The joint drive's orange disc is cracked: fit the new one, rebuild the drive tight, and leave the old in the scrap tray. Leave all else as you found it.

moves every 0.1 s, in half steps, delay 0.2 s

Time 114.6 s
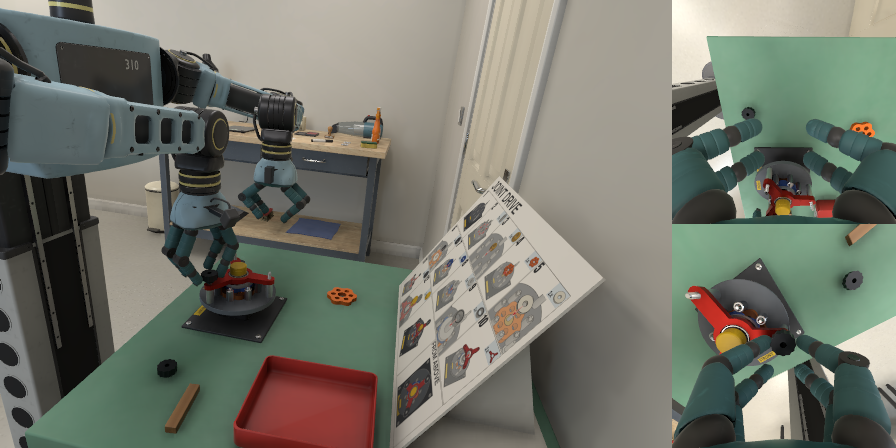C520 R456574394500600500425500434024t518480631i519520631m481519631r481481631e433508321 L477569445500600500598500481038t519527612i519473612m481473611r481527612e469520521

Rt500517493i500476489m500477489r500523489e501502502
Rt500521490i500471485m500473485r500527485
Rt501520491i500472486m500481489r500519489
Rt501521491i500471486m500484491r500516491
R492498498500474500500
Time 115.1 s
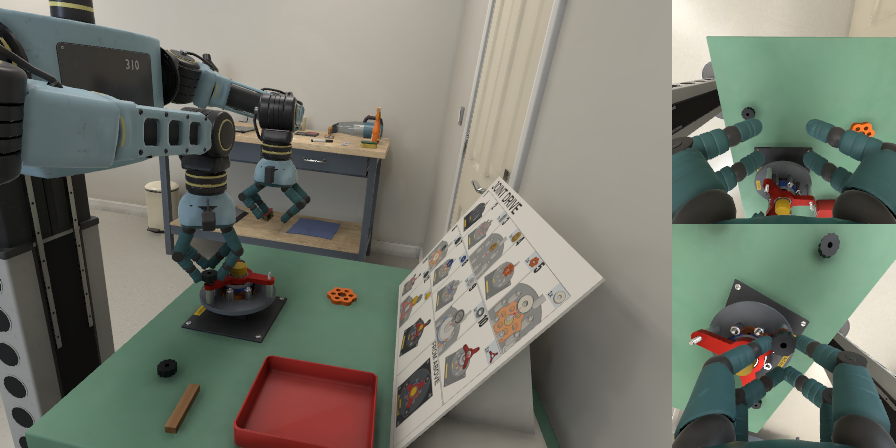C520 R458574394499600500406500467019t518482630i519517630m481505626r481494626e434509323 L477569445500600500598500481038t519527612i519473612m481473611r481527612e469520521

R486496492501428498500
R481496487501382498500i500471485m500484491
R480498482501352498500
R483498477498340499500t499520492i500472486m500485492r500515492
R488498474498336499500
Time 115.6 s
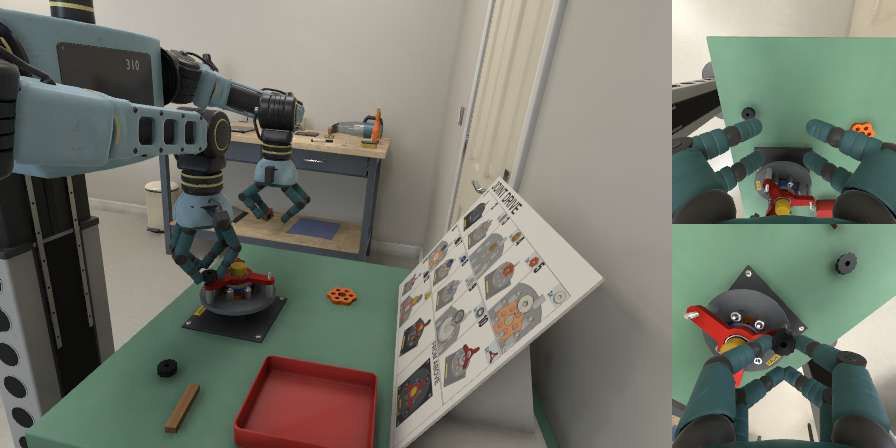C520 R456574394500600501425500434019t519482630i519517630m481505626r481494626e433508322 L477570445500600500598500481038t519527612i519473612m481473611r481527612e469520521

R493498473498336499500t499519493i500473487r500514493e484482483
R499498473500336500500i500474488m500486493e482478481
R503498474500336500500t500518493i501476489m500488494r500513494
R509498475500336500500t500516494i501478490m500490495r500510495
R514498479500336500500t500514495i501481492m500493496r500507496
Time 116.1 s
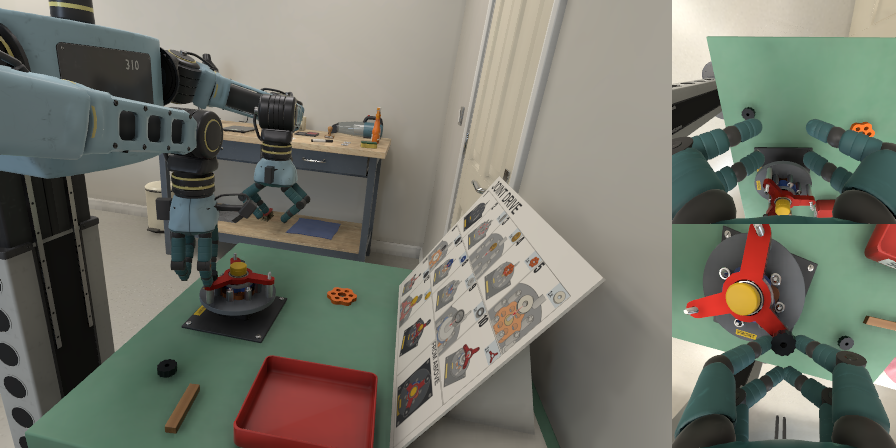C520 R455574389500600500526500403019t518482631i519517630m481505626r481494626e430506319 L477570445500600500598500481038t519527612i519473612m481473611r481527612e469520521

R519498482500338500500t500511496i501484494m500496498r500504498
R520498489500338500500t500510497i501486495m500498499r500502499e502490501
R522498494500336500500t500509498i501487496m500499500r500501500e507486506
R523498500500336500500i501487496
R524498504500336500500t500508498i501488496m500499500r500501500
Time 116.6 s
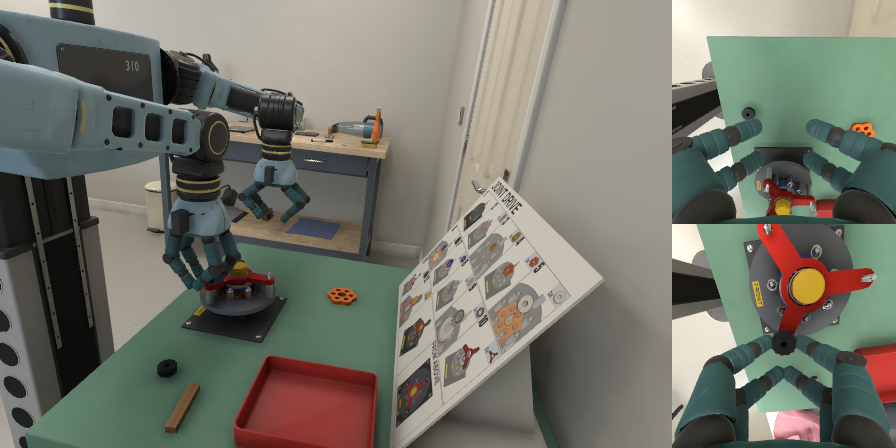C520 R458574386500600500598500480020t519482631i519518631m481506627r481493627e428504317 L477569445500600500598500481038t519527612i519473612m481473611r481527612e469520521

Rt500504499i500493498m500499500r500501500
R502500501501478498500t500499500i500499500
R487500494501564498500t500497500i500502500m500502500r500498500
R479500492500620500500t500496500i500504500m500504500r500496500
R474500495500642500500t500496500i500504500m500505500r500495500e490506489
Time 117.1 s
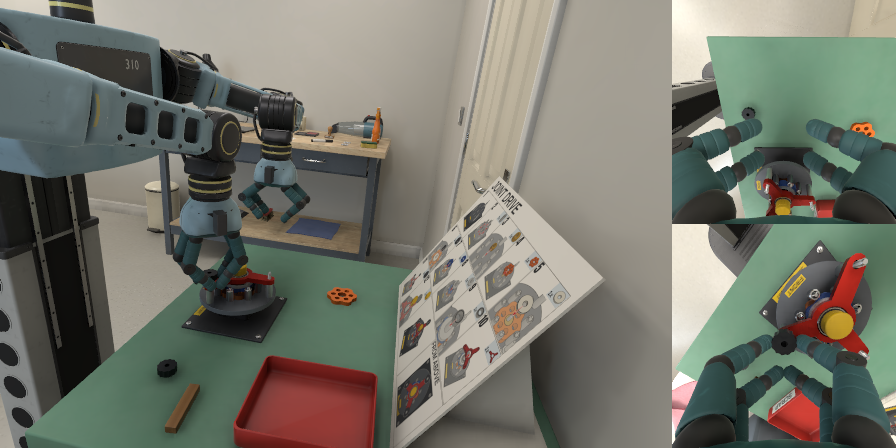C520 R462574386500600500586500550022t519481631i519520631m481507628r481493628e430502319 L477569445500600500598500481038t519527612i519473612m481473611r481527612e469520521

R473500499500648500500e493504494
R474498505500650500500t500499500i500500499m500508502r500492502e497502497
R477498510500650500500m500509503r500491503
R479498515500650500500i500499500m500509503r500491503
R483500518500650500500m500507502
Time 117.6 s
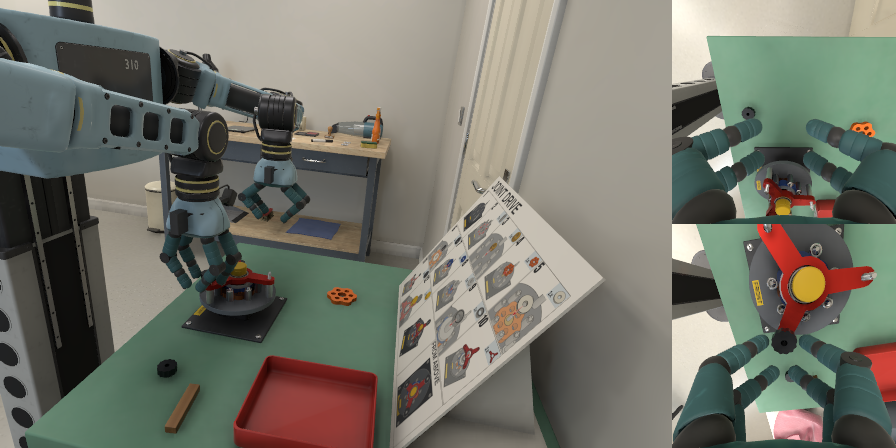C520 R457574386500600500591500459030t519477631i519523631m481514629r481486628e428503317 L477569445500600500598500481038t519527612i519473612m481473611r481527612e469520521

R487500517500626500500i500501501r500496501
R491500512500582500500m500503500
Rm500502500
Rr500499500
hold
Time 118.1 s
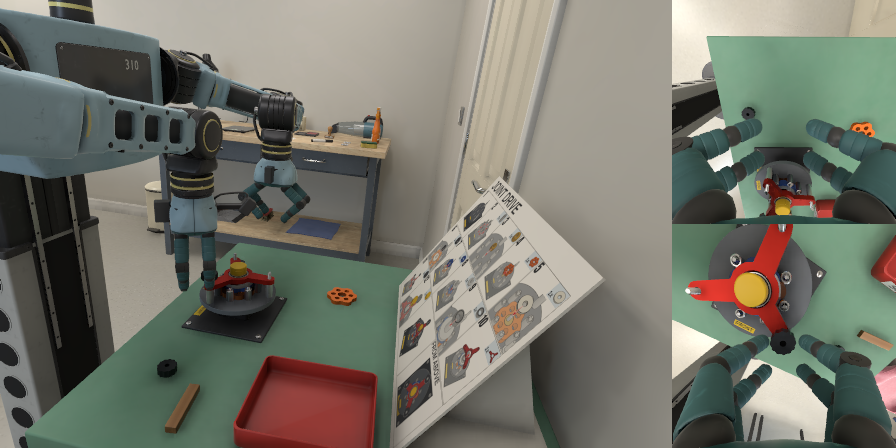C520 R455574388500600500531500405030t519477631i519523631m481522631r481478631e429505318 L477569445500600500598500481038t519527612i519473612m481473611r481527612e469520521

hold
Rt500506500i500494500m500495500r500505500
hold
Rt500506500i500494500
Rt500500499i500494499m500495500r500505500
Ri500499499m500495500r500504500
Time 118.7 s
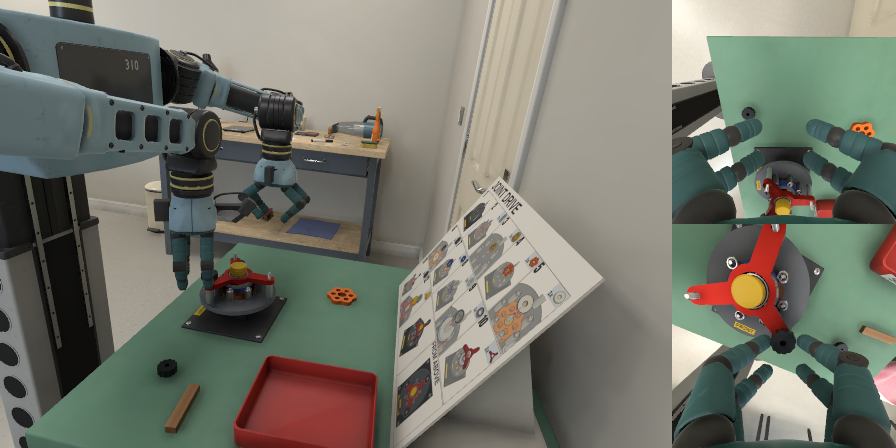C520 R455574389500600500528500404024t519480632i519520632m481520631r481480631e429506318 L477569445500600500598500481038t519527612i519473612m481473611r481527612e469520521

Rt500505498i500494498m500497499r500504499
Rt500510497i500490496m500493497r500507497
Rt500513497i500485495m500490496r500511496
R499498498500494500500r500509496
R502498492500460500500
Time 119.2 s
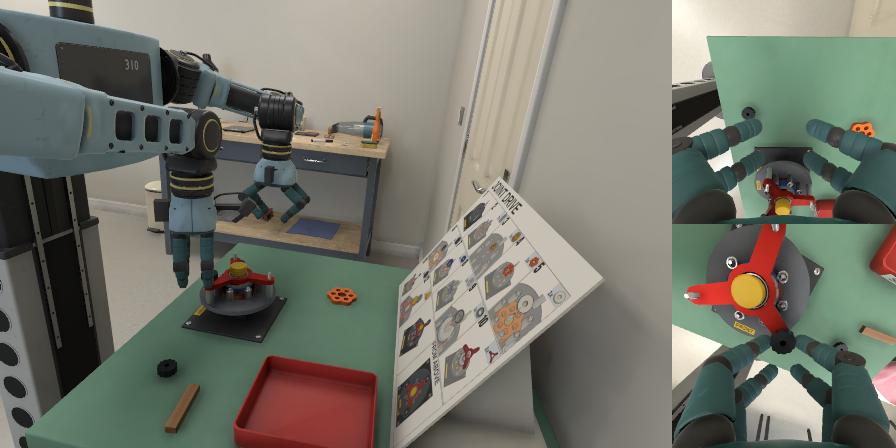C520 R455574389500600500528500404022t519481631i519518631m481514630r481486630e429506318 L477569445500600500598500481038t519527612i519473612m481473611r481527612e469520521

R506498487500420500500t500510497m500498499r500502499
R510500484500386500500e495484495
R515500483501370498500
R516500486500366500500
R519498491500364500500
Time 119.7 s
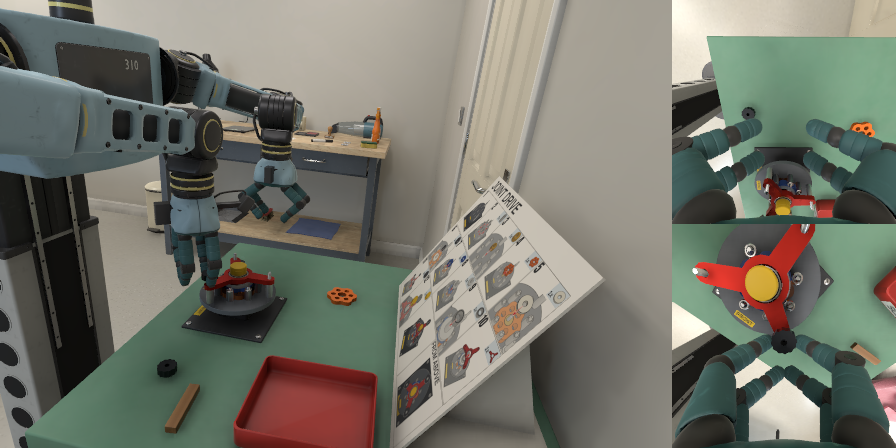C520 R455574387500600500557500418020t519482631i519518631m481507628r481493627e428505317 L477569445500600500598500481038t519527612i519473612m481473611r481527612e469520521

R520498495500364500500
R519498499500362500500
R520498503500362500500
R519500505500362500500e513488512
R518500511500364500500
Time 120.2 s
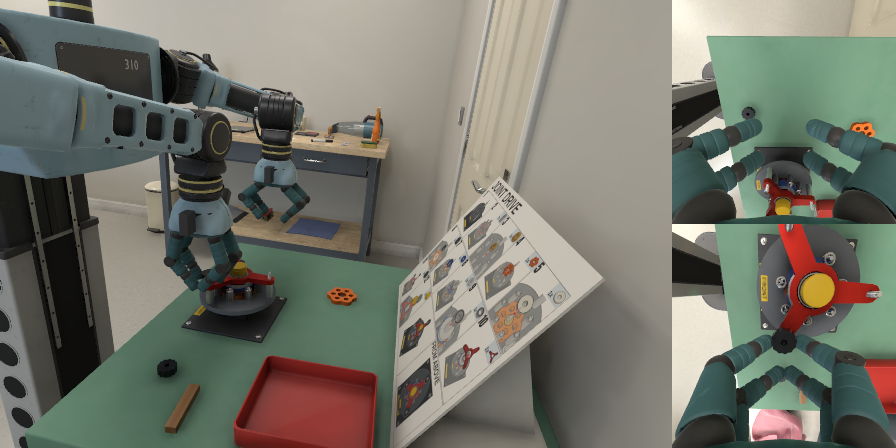C520 R459574385500600500600500496020t519482631i519518631m481507627r481493627e428503317 L477569445500600500598500481038t519527612i519473612m481473611r481527612e469520521

R513498512500370500500
R508498510501404498500
R502498507
R499496504
R498492501500494500500
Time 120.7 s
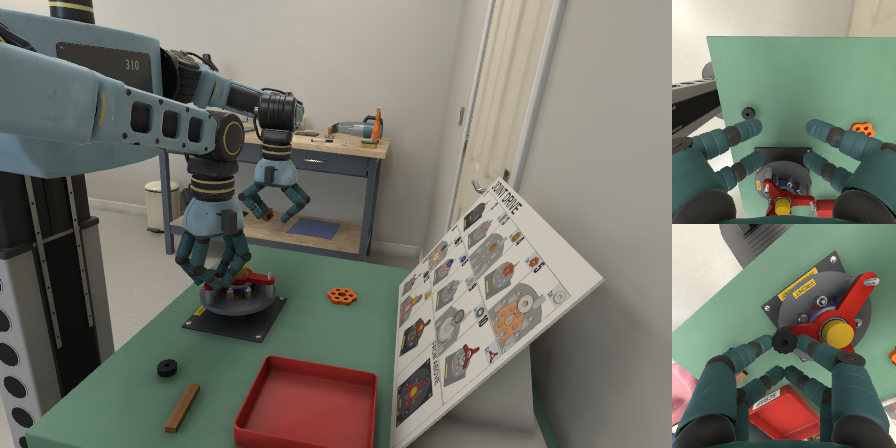C520 R463574387500600500566500575020t519482631i519519632m481507627r481493627e431501320 L477569445500600500598500481038t519527612i519473612m481473611r481527612e469520521

R496488499
R496484499
R498480499
R498478499
R498482499
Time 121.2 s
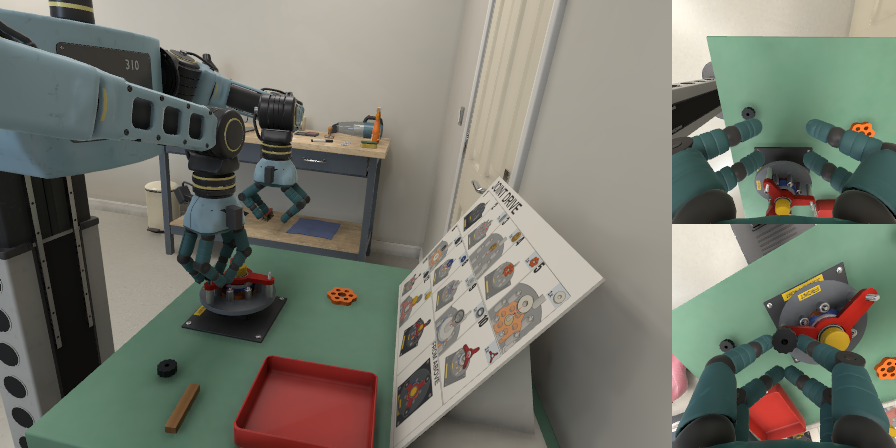C520 R463573387500600500559500581020t519483631i519519632m481507627r481493627e431501320 L477569445500600500598500481038t519527612i519473612m481473611r481527612e469520521

hold
hold
hold
hold
hold
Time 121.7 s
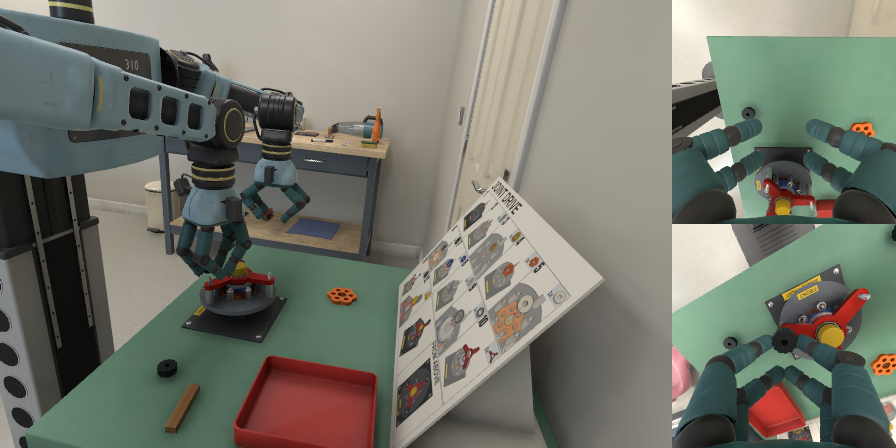C520 R463570387500600500559500581020t519483631i519519632m481507627r481493627e431499319 L477569445500600500598500481038t519527612i519473612m481473611r481527612e469520521

hold
R498500501
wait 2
R500492492500514500500 L493490479
R501486480500534500500 L489484456
R503492457500572500500 L482484414
R503504436500606500500 L475490379
R502522424500634500500 L466504348
R501534419500648500500e446514461 L462514334
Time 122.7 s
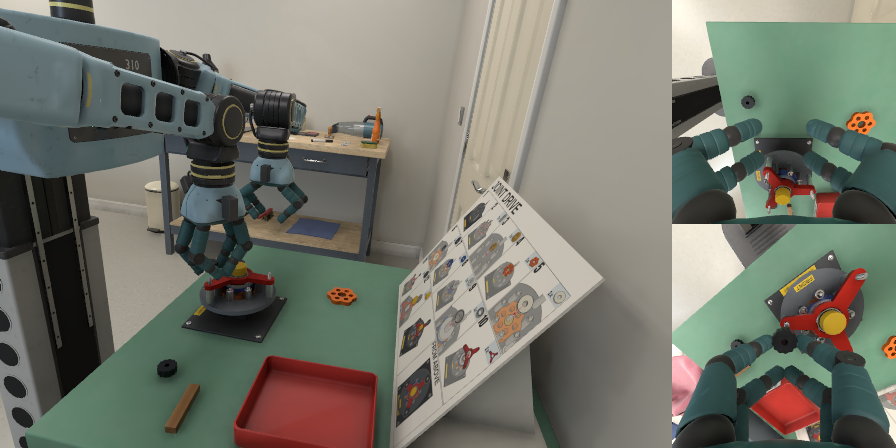C520 R464569384500600500575500566020t519483631i519519632m481507627r481493627e429499318 L476568438500600500598500481038t519527612i519473612m481473611r481527612e472521515

R501544426500654500500e454518469 L463528339
R500548432498656499500e460518473 L466538356
R502550440498658499500e464522480 L475546394e497514412
R502554447498658499500e471524484 L483546433e491514433
R506556454498658499500e480528490 L490532466
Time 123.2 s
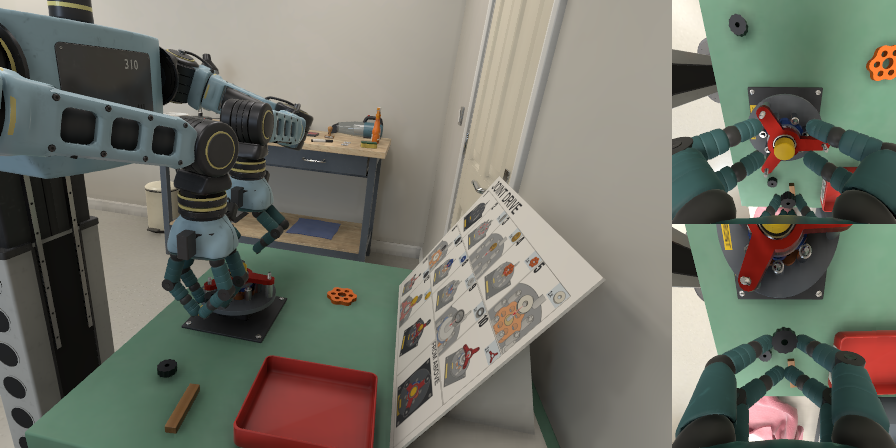C520 R464576369499600500596501472020t519483631i519519632m481507627r481493627e419502311 L469572407499600502598501481038t519527612i519473612m481473611r481527612e478525485

R510558461498656499500e489524495
R513556468498654499500
R514554477499646498500
R512544487499620498500
R508536494499588498500
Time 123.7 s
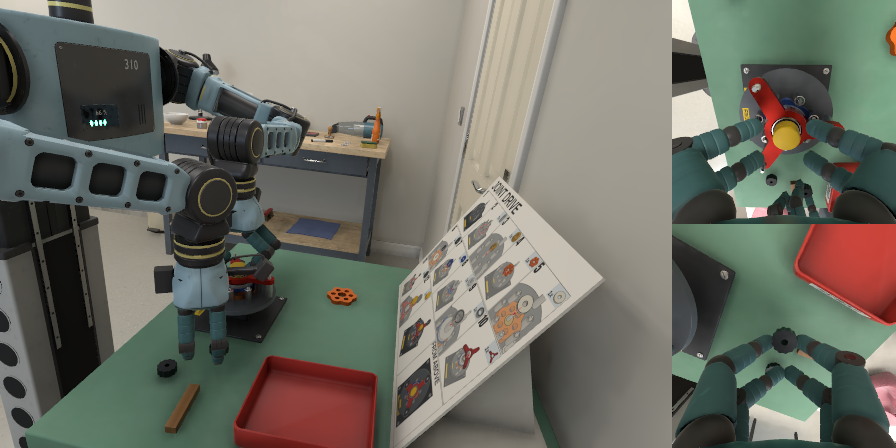C520 R466587360499600500522500402020t519483631i519519632m481507627r481493627e415507309 L468577401500600501598500481038t519527612i519473612m481473611r481527612e477526476

R505526497501552498500
R502520501
R499514502
R499510504
L499500502
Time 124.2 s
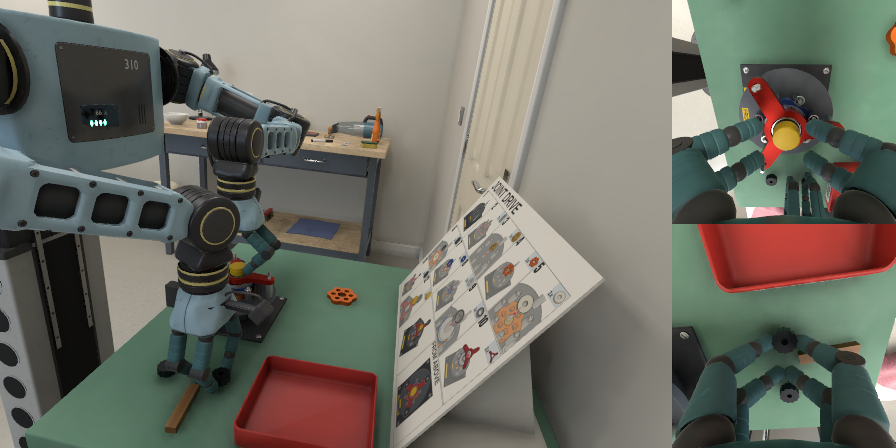C520 R468594358500600500473500404020t519483631i519519632m481507627r481493627e416511309 L468577401500600500598500481038t519527612i519473612m481473611r481527612e477526476

hold
R498500501
hold
hold
hold
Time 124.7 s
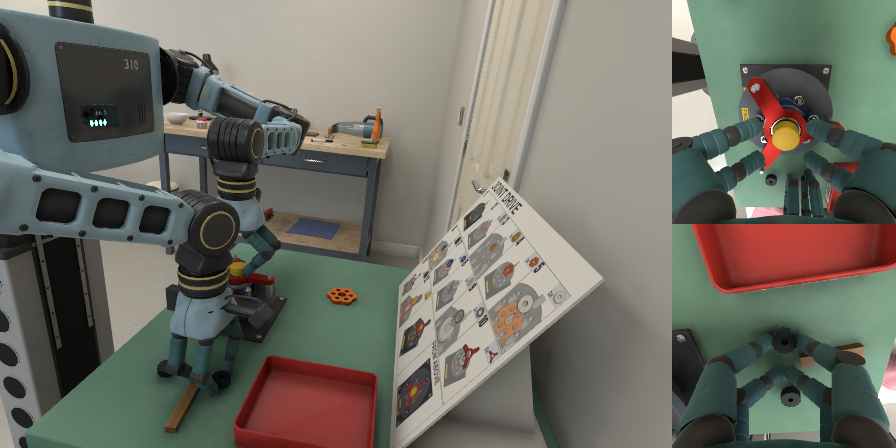C520 R468595358500600500473500404020t519483631i519519632m481507627r481493627e416512310 L468577400500600500598500481038t519527612i519473612m481473611r481527612e477527476

Rt500509497i500484494
hold
L498500506
hold
hold
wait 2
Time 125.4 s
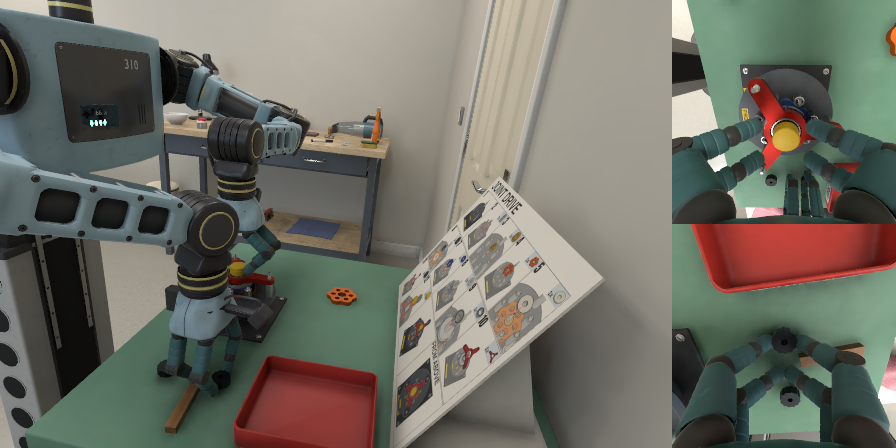C520 R468595358500600500473500404020t519482631i519518631m481507627r481493627e416512310 L468577401500600500598500481038t519527612i519473612m481473611r481527612e477527477

Rt500507498i500488496 L498506501
R499500502t500502499i500496499m500499500r500501500 L497514503498500499500
Rt500499500i500501500m500501500r500499500 L497520503
Rt500497500i500503500m500503500r500497500 L497520503
R499498502t500495500i500505500m500506500r500495500 L498516501
R498494501t500493500i500507500m500512502r500488502
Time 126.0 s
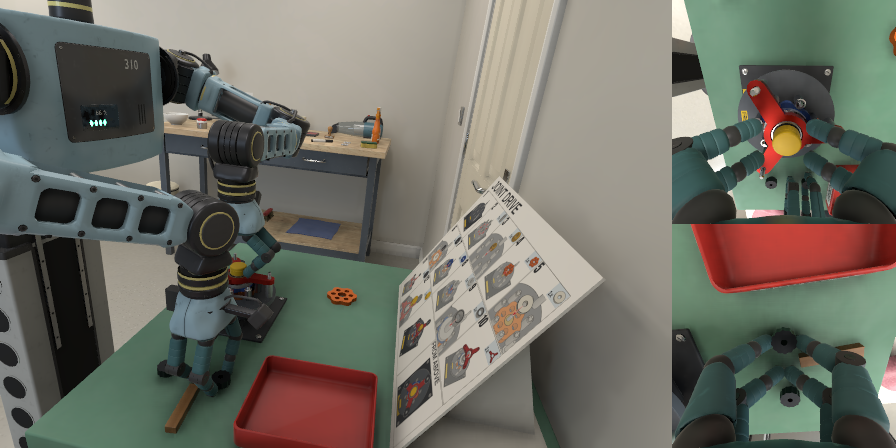C520 R468595358500600500473500404022t519481631i519519631m481508628r481493628e416512310 L468579401500600500598500481038t519527612i519473612m481473611r481527612e477527477

R498484501t500496500i500508500m500513503r500487503 L499504502
R498474501i500503500m500511503r500488503 L499502502
R499462502i500500499
R499458502i500498500m500504501
R499466504r500497501
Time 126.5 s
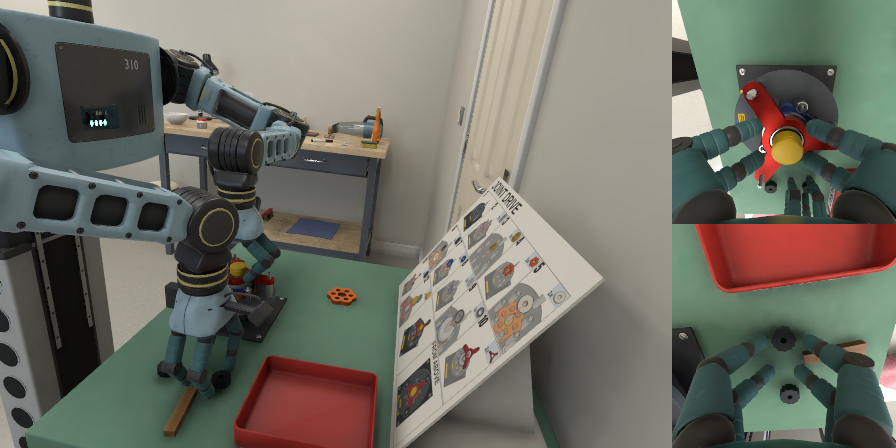C520 R468594358500600500473500404036t519475631i519527632m481520630r481480630e415511309 L468581401500600500598500481038t519527612i519473612m481473611r481527612e476528477

hold
Ri500499500r500499500
Lt500497497i500503497m500504497r500497497
Lt500491497i500509497m500510497r500491497
Lt500490498i500499500m500510498r500490498
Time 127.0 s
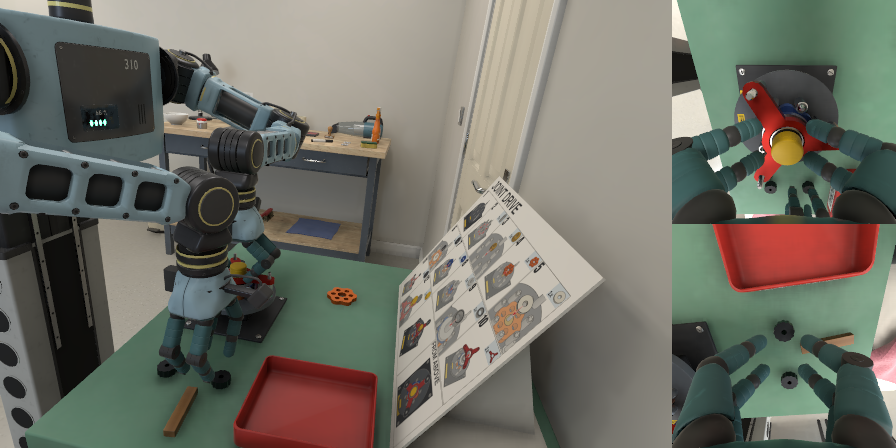C520 R468588358500600500473500404034t519475631i519525631m481524631r481476631e414509309 L468581401500600500598500481038t519527612i519473612m481473611r481528612e476528477

Lt500501500i500501500m500499500r500499500
Lt500500498i500503498m500502498r500499498
Lt500499497i500506497m500505496r500497497
Li500505498m500504498
Lt500496498i500506497m500506497r500494497
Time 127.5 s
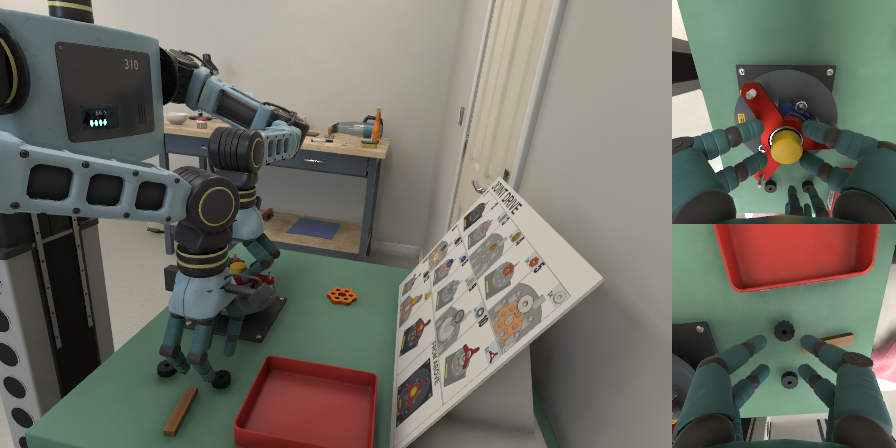C520 R468588358500600500473500404034t519475631i519525631m481524631r481476631e414509309 L468581401500600500598500481032t518523610i519475610m481476610r481524610e476528477

hold
L499498502
L499496502
L499492502
L498488501
R498498501 L497482503
L497478503
L497472503
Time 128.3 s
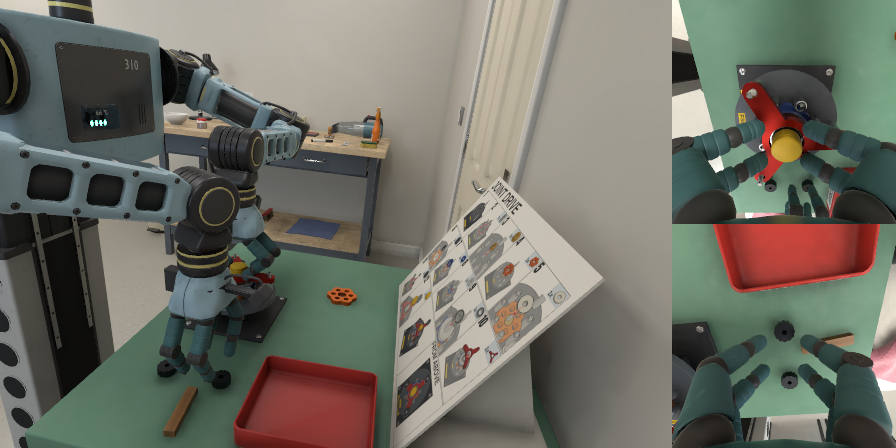C520 R468588358500600500473500404034t519475631i519525631m481524631r481476631e414509309 L468580401500600500598500481031t518524609i519476610m481477609r481524610e477528477

L498470501
L498476501
hold
hold
hold
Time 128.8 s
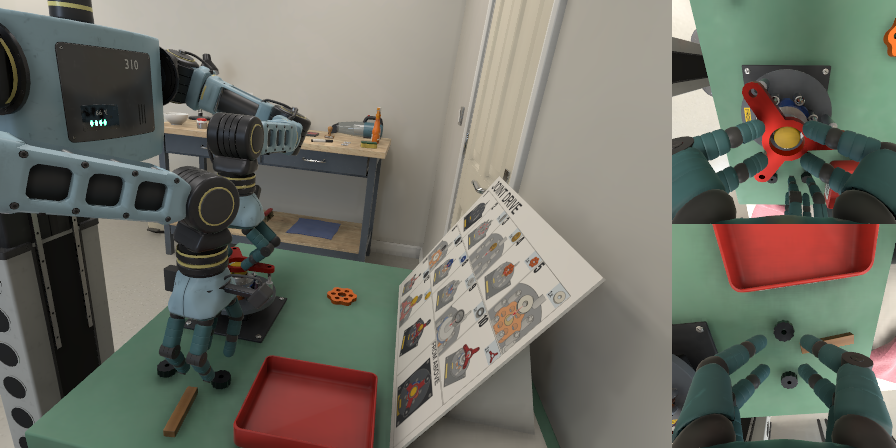C520 R468588358500600500473500404034t519475631i519525631m481524631r481476631e414509309 L468575401500600500598500481031t518524609i519476610m481477609r481524610e477526477

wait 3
R499498504
hold
hold
R500480508498512499500 L504482516
R500458516500526500500t500499500i500501500m500502500r500498500 L510466534
R501432544500556500500 L521458570
R499416574500582500500e542470522 L531464608
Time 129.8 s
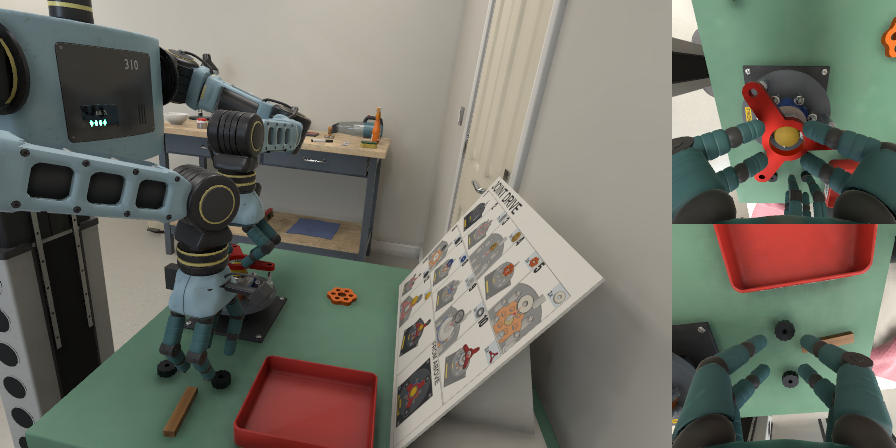C520 R468587359500600500470500405034t519475631i519525631m481524631r481476631e415509309 L468574402500600500598500481031t518524609i519476610m481477609r481524610e477526477

R499414610499602502500e568470539 L541488640
R499424634499612502500 L547518658
R501442651499618502500 L545558655
R502458656500620500500 L541590640
R501476649500618500500 L529614607504500501500
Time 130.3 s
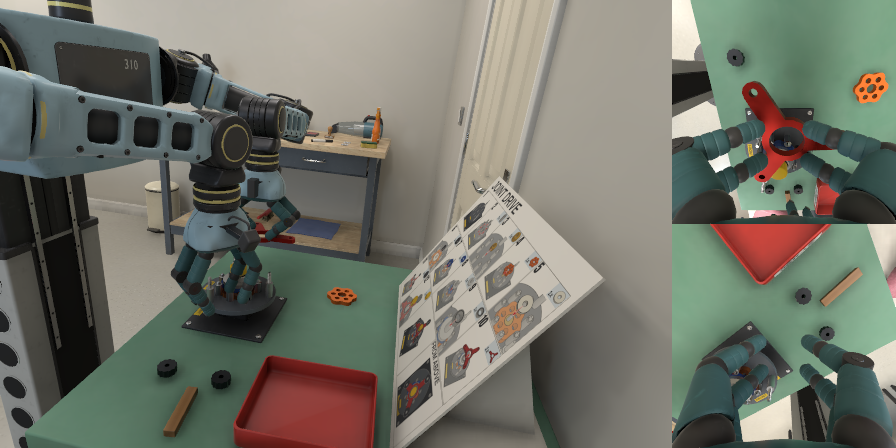C520 R469572376500600500422500437036t519474631i519526631m481526631r481474631e423504313 L475571424500600499598499481031t518524609i519476610m481477609r481524610e477523497

R501492633502612501500 L519622576
R501506604502592501500 L509606544
R502514571502568499500 L503584521
R500512539502540499500 L500556508
L498536501
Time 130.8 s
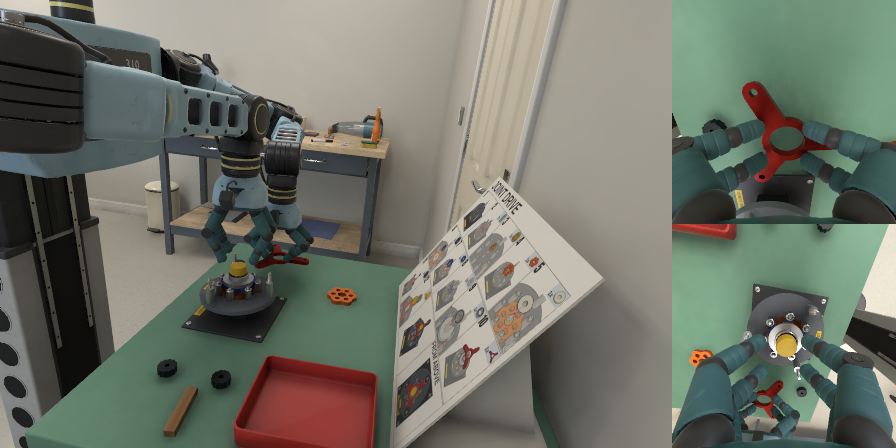C520 R469569402499600499400499506036t519474631i519526631m481526631r481474631e441505331 L481592442499600500598501481031t518524609i519476610m481477609r481524610e469527516

L498520499
L496510499
L498504499
hold
hold
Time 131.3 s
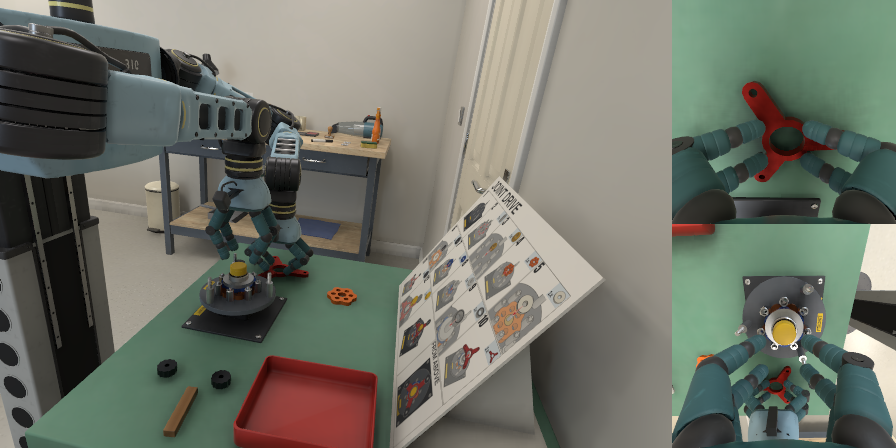C520 R470570406500600500402500518036t519474631i519526631m481526631r481474631e443506335 L481599442500600500598501481031t518524609i519476610m481477609r481524610e468530516

hold
hold
hold
R497500497 L497498497
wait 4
R498508499 L498500499t500497499i500504498m500504498r500495498
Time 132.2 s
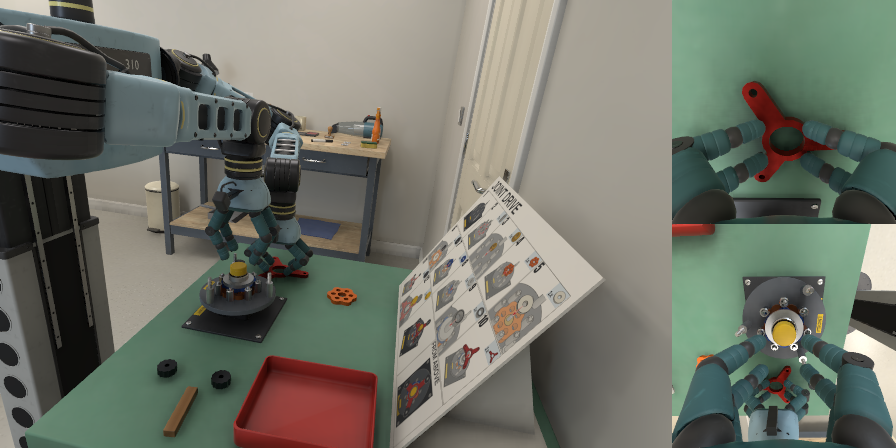C520 R469570406500600500402500518036t519474631i519526631m481526631r481474631e443506334 L481599442500600500598500481031t518524609i519476610m481477609r481524610e468530516

R497520497498502499500 Lt500499499i500501499m500501499r500498499
R497528497 L498502499t500501500i500499500m500499500r500501500
R496530499 L498500499t500502501i500498501m500497501r500502501
R498522499500500500500 L498496499t500503502i500497502m500496502r500504502
L498492499t500503503m500496503
L498484499i500498502m500498502
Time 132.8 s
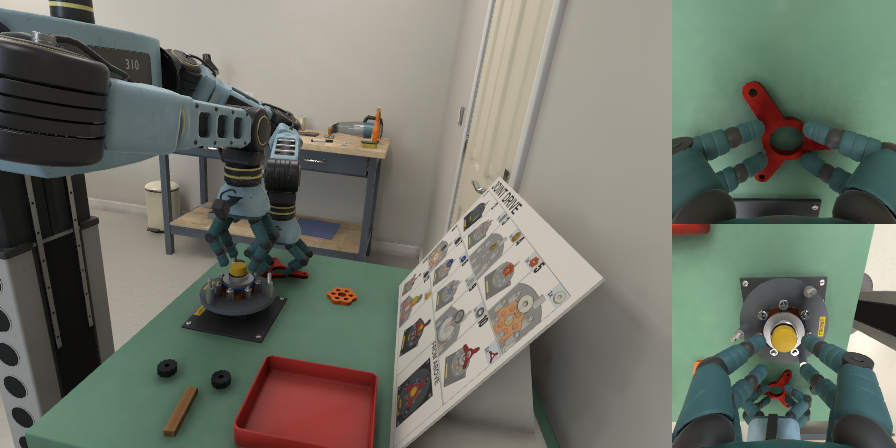C520 R469574405500600500402500519036t519474631i519526631m481526631r481474631e443508335 L481599442500600500598500481033t518524609i519475610m481476609r481524610e468530516

L498474499i500499501r500501501
L498464499
L498458499
L498466499
hold
